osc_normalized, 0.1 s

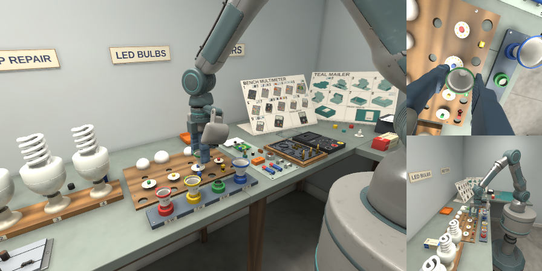R 467 235 75, -2 0 -100, -100 0 2, 50. Base. Camera -42 502 385, 82 -43 -37, -48 -87 -6

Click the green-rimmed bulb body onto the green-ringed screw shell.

[-0.129, 0.000, 0.013, 0.000, 0.011, -0.001, 0.19, 0.000, 0.000, 0.000]
